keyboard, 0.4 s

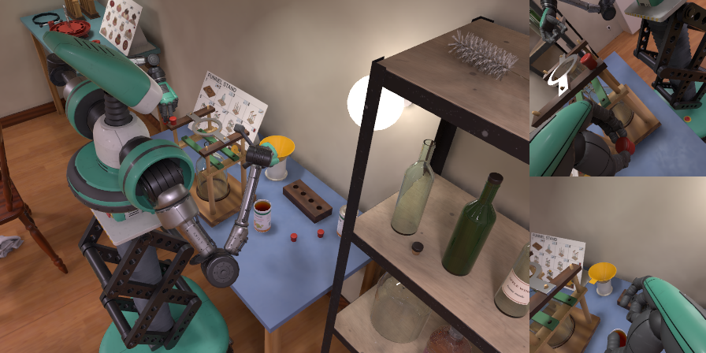R -31 946 1157, -42 81 40, 68 -1 73, 24, tips 16 20 107, 17 74 108, 6 44 74, -10 40 66, -21 40 60. L -395 1034 1537, -4 100 -2, -58 -1 82, 17, tips 15 -30 124, 24 -61 125, 7 -62 126, -10 -43 56, -22 -42 51. Base. Camera 2045, 0 66 75, 100 -1 0

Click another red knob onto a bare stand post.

R> x1 L> d54 r75 s4 i1 q6 x15
